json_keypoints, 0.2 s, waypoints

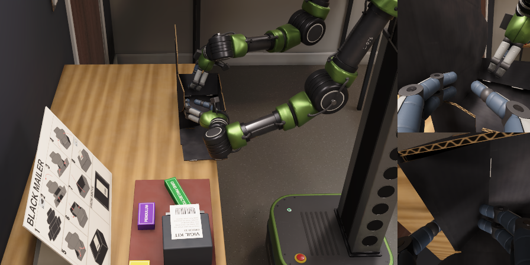R 586 -115 959, 39 -15 -91, 5 99 -14, 42, tips 0 -31 145, 12 31 146, -12 27 146. L 594 63 985, 56 -83 -4, -83 -55 -15, 20, tips 0 19 146, 12 -18 147, -12 -17 146. Base. Camera 640 1461 1974, -4 -78 -62, -100 4 1
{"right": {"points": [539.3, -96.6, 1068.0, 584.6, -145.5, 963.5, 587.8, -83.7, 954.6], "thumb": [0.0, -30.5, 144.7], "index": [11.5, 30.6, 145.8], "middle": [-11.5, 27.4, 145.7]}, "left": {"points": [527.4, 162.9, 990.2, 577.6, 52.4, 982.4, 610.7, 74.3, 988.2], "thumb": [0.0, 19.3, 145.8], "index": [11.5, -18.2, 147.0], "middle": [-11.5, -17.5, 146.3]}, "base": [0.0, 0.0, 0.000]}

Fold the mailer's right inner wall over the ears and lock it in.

{"right": {"points": [524.1, -95.2, 1049.5, 583.3, -139.9, 952.2, 587.2, -93.2, 944.7], "thumb": [0.0, -21.0, 142.7], "index": [11.5, 22.6, 144.8], "middle": [-11.5, 22.4, 144.6]}, "left": {"points": [524.0, 162.0, 981.2, 573.5, 51.0, 973.8, 608.2, 74.0, 979.4], "thumb": [0.0, 21.2, 145.9], "index": [11.5, -18.0, 146.2], "middle": [-11.5, -20.0, 147.0]}, "base": [0.6, 0.0, 0.000]}
